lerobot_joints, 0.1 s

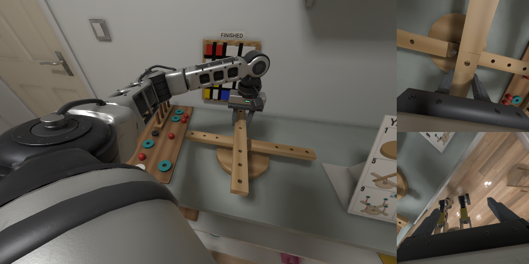R joints 115 50 -92 117 -68 97 -112, 363 -178 269, 0 0 -100, 0 -100 0, 110. L joints 76 50 -68 91 81 -101 75, 488 277 150, 1 0 -100, -59 80 0, 40. Torso joints 393. Base. Head 49 41. Camera 95 64 474, 49 57 -66, 76 -65 0
{"right_j1.pos": 114.6, "right_j2.pos": 49.6, "right_j3.pos": -92.3, "right_j4.pos": 116.7, "right_j5.pos": -68.2, "right_j6.pos": 97.4, "right_j7.pos": -111.8, "right_grip.pos": 100, "left_j1.pos": 76.0, "left_j2.pos": 49.6, "left_j3.pos": -67.6, "left_j4.pos": 90.8, "left_j5.pos": 80.7, "left_j6.pos": -101.3, "left_j7.pos": 74.8, "left_grip.pos": 36, "t1.pos": 392.9, "forward.pos": 0.0, "left.pos": 0.0, "turn_left.pos": 0.0, "pan.pos": 49.2, "tilt.pos": 41.3}

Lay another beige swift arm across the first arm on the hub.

{"right_j1.pos": 114.6, "right_j2.pos": 49.6, "right_j3.pos": -92.3, "right_j4.pos": 116.7, "right_j5.pos": -68.2, "right_j6.pos": 97.4, "right_j7.pos": -111.8, "right_grip.pos": 100, "left_j1.pos": 76.3, "left_j2.pos": 47.4, "left_j3.pos": -67.9, "left_j4.pos": 89.0, "left_j5.pos": 80.4, "left_j6.pos": -101.6, "left_j7.pos": 74.9, "left_grip.pos": 27, "t1.pos": 393.0, "forward.pos": 0.0, "left.pos": 0.0, "turn_left.pos": 0.0, "pan.pos": 49.2, "tilt.pos": 41.3}
